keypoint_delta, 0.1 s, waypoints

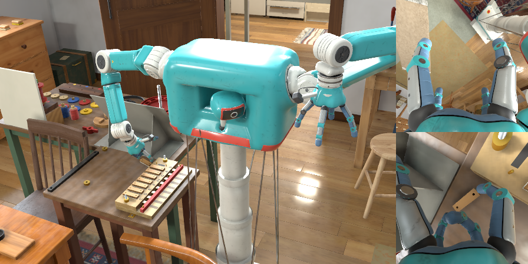R -307 1122 1730, 33 88 34, -61 47 -64, 71, tips 0 -102 103, 43 0 123, 0 -17 79, -43 0 123. L 298 602 1024, 0 100 -1, -90 0 44, 126, tips 0 73 123, 73 0 123, 0 -73 123, -73 0 123. Base. Camera 1162, -3 50 86, 100 6 0

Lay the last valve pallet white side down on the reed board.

R500503500500501501500501501t500500499i500500501m500500500r500500501 L500500498500500502501501505 B500500500
